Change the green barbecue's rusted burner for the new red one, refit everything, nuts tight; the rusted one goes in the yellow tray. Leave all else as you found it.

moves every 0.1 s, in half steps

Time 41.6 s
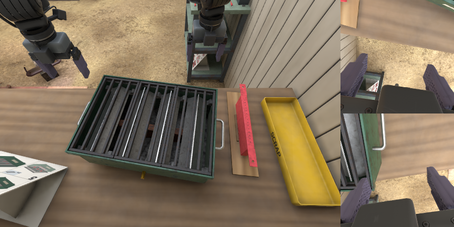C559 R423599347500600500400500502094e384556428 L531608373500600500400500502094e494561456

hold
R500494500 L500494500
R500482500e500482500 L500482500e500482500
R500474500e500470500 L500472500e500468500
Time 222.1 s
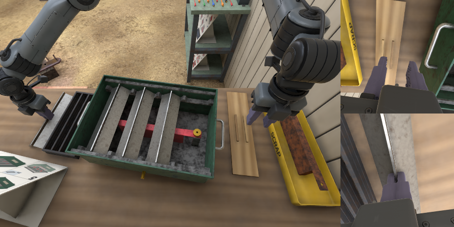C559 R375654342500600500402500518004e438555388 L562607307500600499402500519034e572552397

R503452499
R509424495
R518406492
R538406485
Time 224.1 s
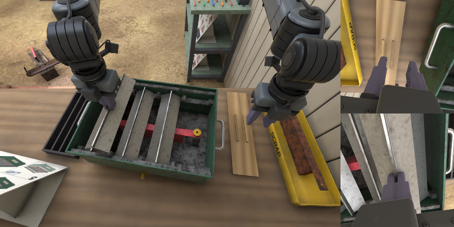C559 R460605320500600500402500519004e446552410 L562607307500600499402500519034e572552397

R608500479
R608500479
R608500479
R608500479
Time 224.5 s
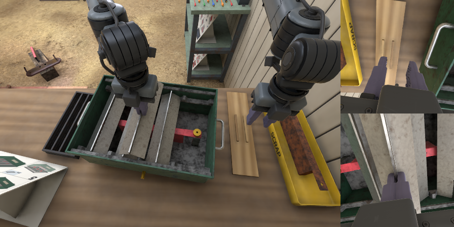C559 R484605316500600500402500519004e443555398 L562607307500600499402500519034e572552397

R608500479
R608498479
R608498479
R605500481
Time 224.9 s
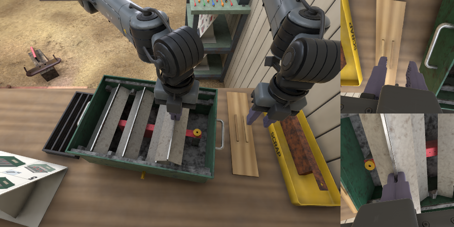C559 R508605311500600500402500519004e450556384 L562607307500600499402500519034e572552397

R594506482
R564518487
R531526493
R509520499
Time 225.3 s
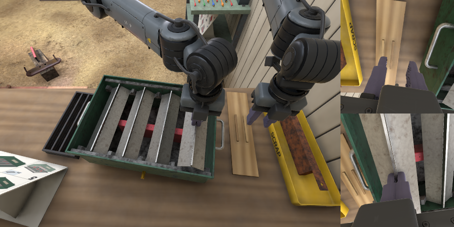C559 R520609309500600500402500519004e458554375 L562607307500600499402500519034e572552397

hold
hold
R498498499
hold
R500506500495500502500
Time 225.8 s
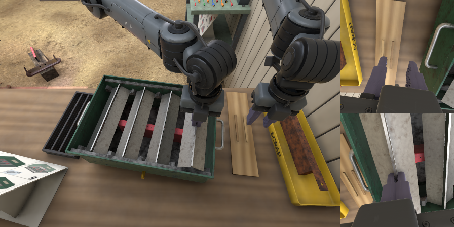C559 R520610309500600500402500519004e458554375 L562607307500600499402500519034e572552397

R499512502488500502500
R499510508
R500506511
R502512505504500500500
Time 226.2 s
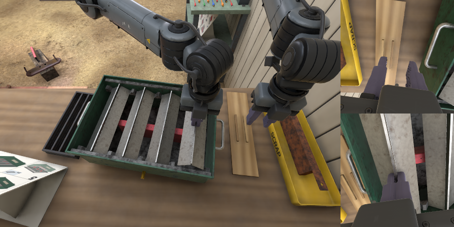C559 R520613311499600495402500518004e454555375 L562607307500600499402500519034e572552397

R500520500506500500500
R501524498507500499500
R501526498
R499524497503500499500
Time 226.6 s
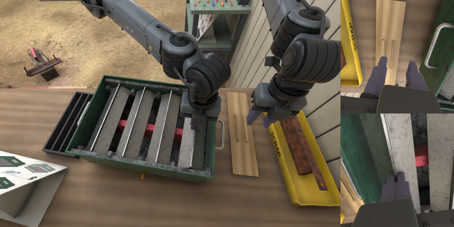C559 R520619310500600500402500518004e457554376 L562607307500600499402500519034e572552397

R499520497500500500526
R501512498
R501506498
hold
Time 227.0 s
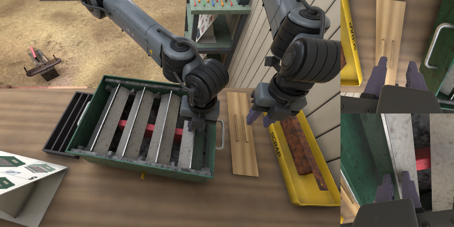C559 R520621310500600500402500518018e458554375 L562607307500600499402500519034e572552397

hold
hold
hold
hold
R499478502
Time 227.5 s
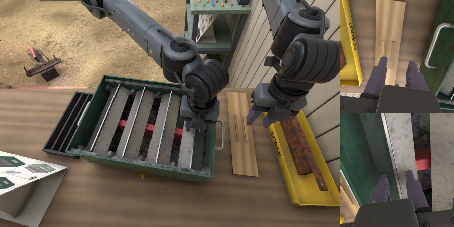C559 R520621310500600500402500518030e458554375 L562607307500600499402500519034e572552397

R497452501
R488430502
R471424501502500501496
R439448507
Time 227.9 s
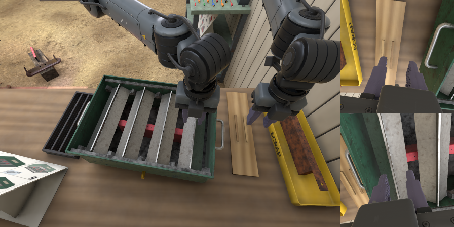C559 R515606310500600500402500518030e456555377 L562607307500600499402500519034e572552397

R407480511
R393498514
R393502512
R393502512
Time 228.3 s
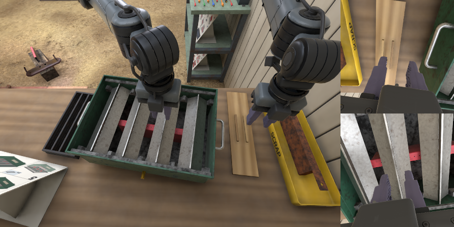C559 R492605313500600500402500518026e447556389 L562607307500600499402500519034e572552397

R393500514
R393500512
R396500511
R393500512
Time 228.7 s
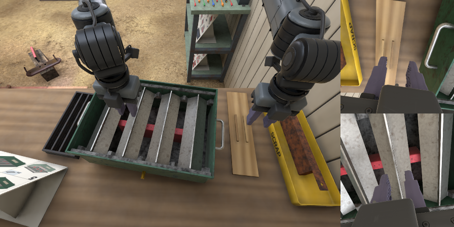C559 R468605316500600500402500518026e444554402 L562607307500600499402500519034e572552397

R393500512
R394500511
R394500511e535494519
R394502511e541496506
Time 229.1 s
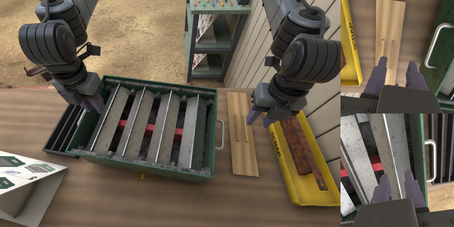C559 R444605319500600500402500518026e450553409 L562607307500600499402500519034e572552397

R394500511
R394500511
R396500511
R396500511
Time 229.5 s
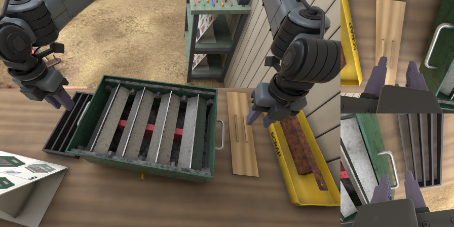C559 R420605322500600500402500518026e458553405 L562607307500600499402500519034e572552397

R397506509
R413532507
R433562505
R462588502
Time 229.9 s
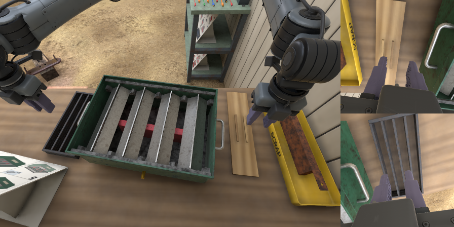C559 R403615325500600501402500518026e457554397 L562607307500600499402500519034e572552397

R487600499
R501602498
R503596497
R502574496
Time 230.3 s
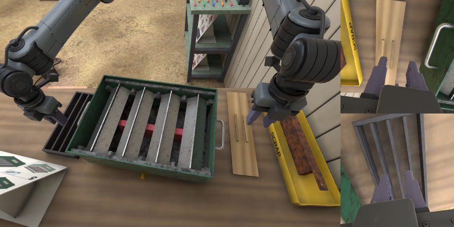C559 R402636325500600501402500518026e451555396 L562607307500600499402500519034e572552397

R502550496
R501524498
R500506500
hold
hold
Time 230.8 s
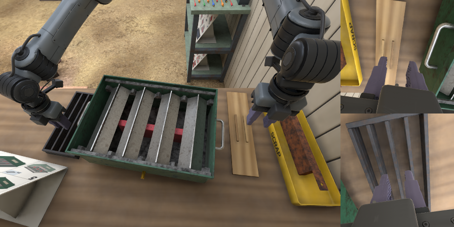C559 R402641324500600500402500518026e449555395 L562607307500600499402500519034e572552397

R505508513
R508518529
R509524541
R509528542
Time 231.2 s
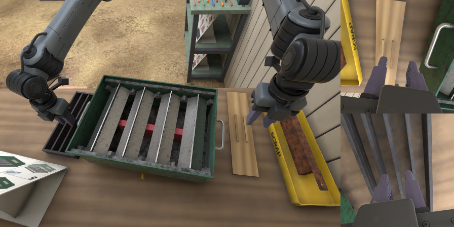C559 R403645331500600500402500518026e450555398 L562607307500600499402500519034e572552397

R507530535
R505530524
R503530510
R501526503498500499474
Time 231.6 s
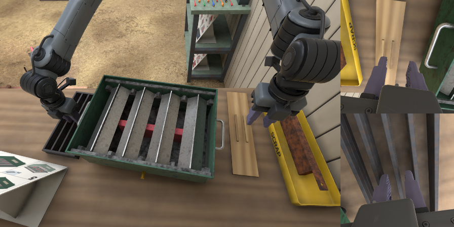C559 R405652335500600500402500518026e451554401 L562607307500600499402500519034e572552397

R500516500
R500506500
R500502500
hold
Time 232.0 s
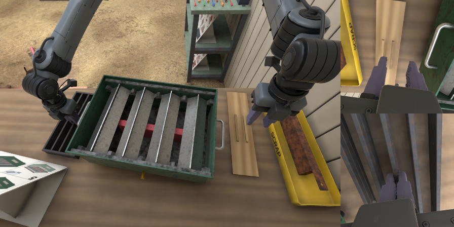C559 R404653335500600500402500519007e450554400 L562607307500600499402500519034e572552397

hold
hold
hold
R500480500
R500456500
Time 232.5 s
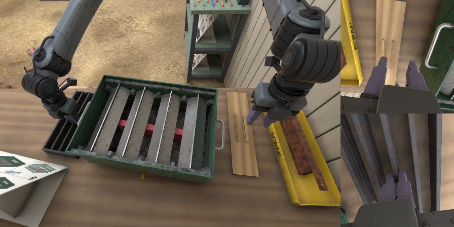C559 R405652336500600500402500519007e451554400 L562607307500600499402500519034e572552397

R497426497
R495402496
R495392496
R497392497
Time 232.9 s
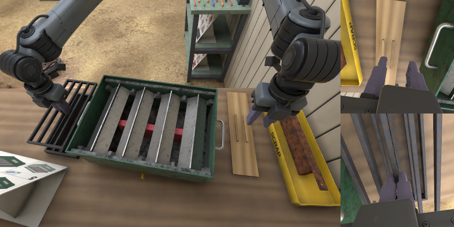C559 R405630336500600500402500518007e457553404 L562607307500600500402500519034e572552397

R497394492
R501396487
R518404482
R541416478e505496519
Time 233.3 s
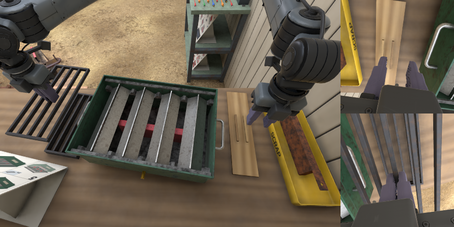C559 R406612333500600500402500519007e464552402 L562607307500600499402500519034e572552397

R570446477e490494539
R588474476e483492543
R597490475e476494538
R598492473e467496528
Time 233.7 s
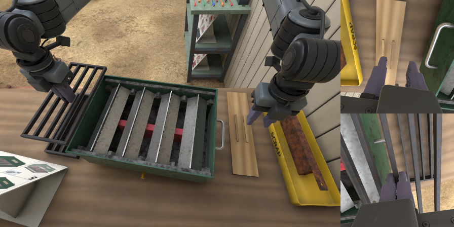C559 R427605328500600500402500519007e460551412 L562607307500600500402500519034e572552397

R597494475e461498516
R597496475e459502505
R592506477e461504495
R577516480e467506486
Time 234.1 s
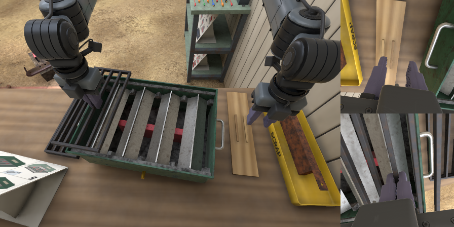C559 R448607323500600500402500519007e450551414 L562607307500600499402500519034e572552397

R547524487e480504485
R518528492e493502491
R503516497500500500500e500500496
hold
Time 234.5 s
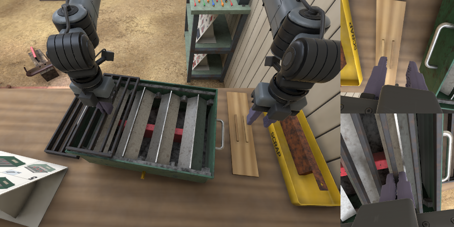C559 R452612322500600500402500519007e447552412 L562607307500600499402500519034e572552397

R499494497
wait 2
R499494497
hold
R499500497493500501500
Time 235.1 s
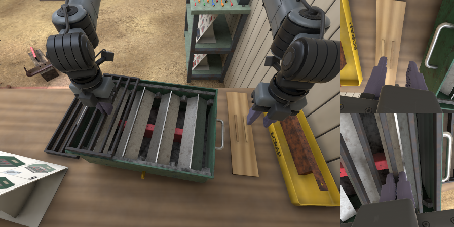C559 R452612322500600500402500519007e447552412 L562607307500600499402500519034e572552397

R500506500490500503500
R499504508
R501500509
R502502505501500498500
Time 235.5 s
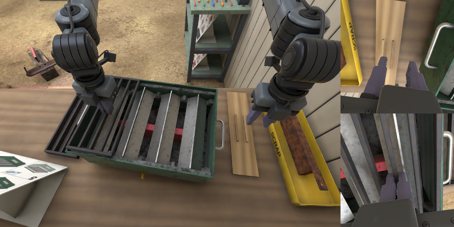C559 R452614323499600496402500519007e443551415 L562607307500600500402500519034e572552397

R499506502503500499500
R495508502505500498500
R491508501505500498500
R493504501
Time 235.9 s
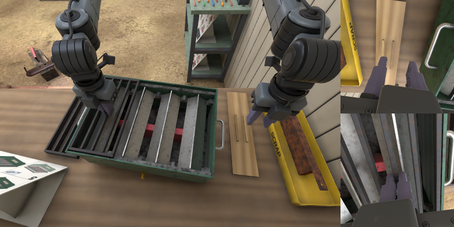C559 R452617323501600499402501518007e447551413 L562607307500600499402500519034e572552397

R496504500502500501519
R498502499
R496502498
hold
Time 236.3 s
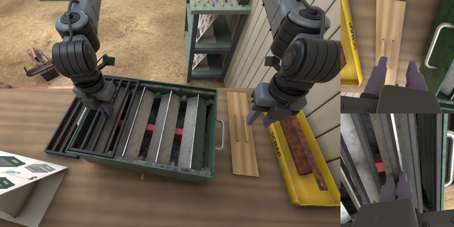C559 R451617323500600500402500518007e447551413 L562607307500600499402500519034e572552397

hold
R501502503
hold
hold
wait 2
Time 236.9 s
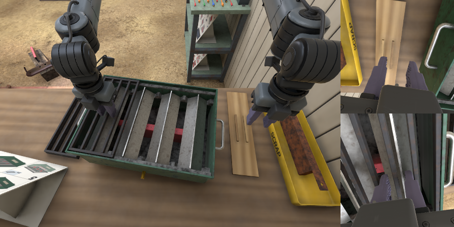C559 R451618323500600500402500518026e447551412 L562607307500600499402500519034e572552397

R500478500
R496454500
R474442500
R445446501
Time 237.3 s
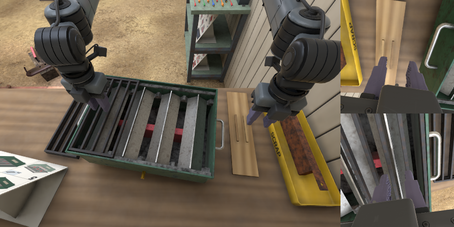C559 R448609323500600500402500518026e449551413 L562607307500600499402500519034e572552397

R418466501
R400488502499500502500
R391498503
R390502505
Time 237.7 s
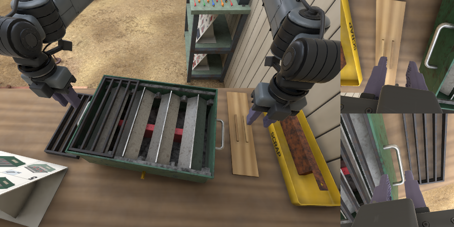C559 R425605324500600500402500518026e458552409 L562607307500600499402500519034e572552397

R391504503
R395512502
R418542501
R444576501
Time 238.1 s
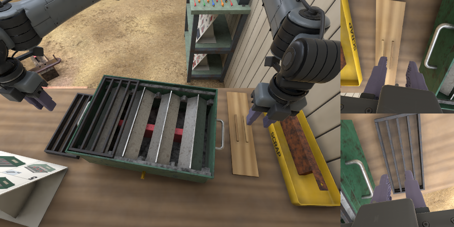C559 R405612325500600500402501518026e459554398 L562607307500600499402500519034e572552397

R470598500
R487606499
R498604499
R500598500
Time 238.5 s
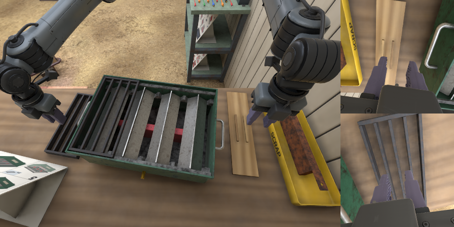C559 R402634325500600500402500518026e452555397 L562607307500600499402500519034e572552397

R498576499
R498550499
R500524500
R502508501
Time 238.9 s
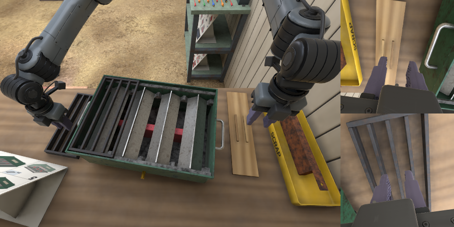C559 R402644325500600500402500518026e449555395 L562607307500600499402500519034e572552397

hold
R500500500
R499500502
R502508512
R506516526
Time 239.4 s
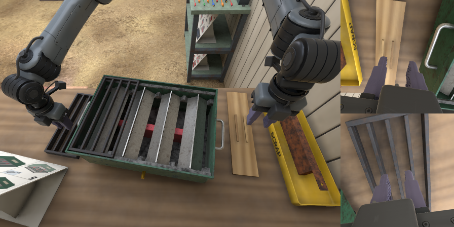C559 R402645326500600500402500518026e449555396 L562607307500600499402500519034e572552397

R510524539
R509528542500502500500
R507530535
R505530524
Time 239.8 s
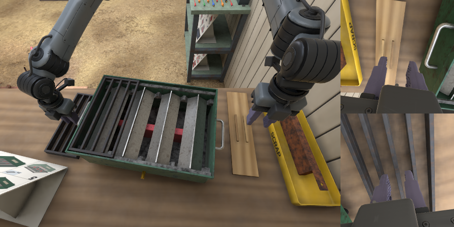C559 R404651334500600500402500519026e451554400 L562607307500600500402500519034e572552397

R502530512
R499526502500500500474
R501516498
R500506500
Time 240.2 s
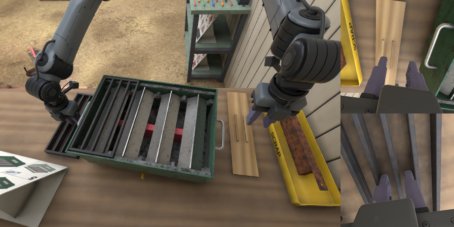C559 R405656335500600500402500519025e449555399 L562607307500600499402500519034e572552397

R500502500
hold
hold
hold
hold
